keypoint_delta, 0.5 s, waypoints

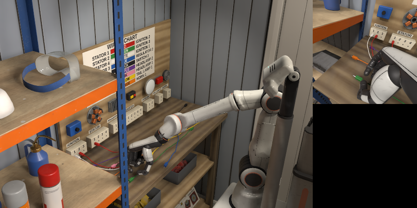R -86 985 1281, -18 91 -38, -90 0 44, 5, tips 25 48 155, 26 86 157, 9 62 106, -14 57 94, -30 55 85. Base. Camera 1011, 0 45 89, 100 -1 0

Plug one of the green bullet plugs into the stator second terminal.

R489507492497499500505498495t500500500i500500500m500500500r500500500l501500499 B500500500
